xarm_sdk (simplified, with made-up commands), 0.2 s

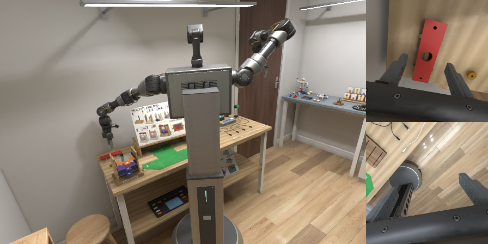R 426 -468 533, 0 0 -100, 0 -100 0, 110. L 314 711 102, -1 0 -100, -84 -55 1, 68. Base. Camera -1141 64 840, 93 3 -37, 0 -100 -8
right.set_servo_cartesian([426.1, -468.0, 533.0, -179.9, 0.0, 0.0])
right.set_gripper_position(850)
left.set_servo_cartesian([313.9, 711.1, 102.5, 179.6, 0.0, -56.6])
left.set_gripper_position(524)
base.move(0.0, 0.0, 0.0)

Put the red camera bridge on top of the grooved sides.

left.set_servo_cartesian([310.9, 711.0, 86.3, 179.6, 0.0, -57.1])
